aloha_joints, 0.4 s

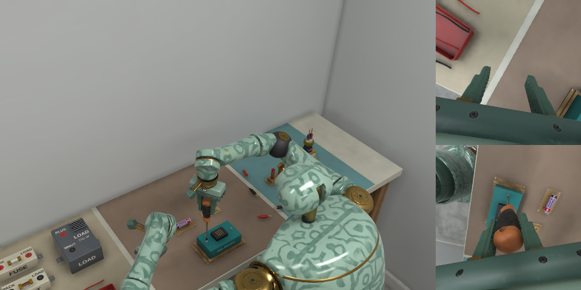R joints 120 -1 -84 81 -115 121 110, 457 70 221, 0 0 -100, 93 37 0, 33. L joints 102 68 -80 126 -138 108 32, 489 303 135, 34 5 -94, 16 -99 0, 55. Torso joints 230. Base. Camera -365 853 1373, 56 -56 -61, -70 -72 2
[1.784, 1.187, -1.403, 2.200, -2.410, 1.890, 0.552, 0.50, 2.095, -0.011, -1.475, 1.416, -2.015, 2.112, 1.925, 0.30, 0.230, 0.000, 0.000, 0.000]

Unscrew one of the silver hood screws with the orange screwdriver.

[1.783, 1.187, -1.403, 2.200, -2.410, 1.889, 0.553, 0.50, 2.043, -0.011, -1.433, 1.430, -2.097, 2.159, 2.525, 0.00, 0.230, 0.000, 0.000, 0.000]
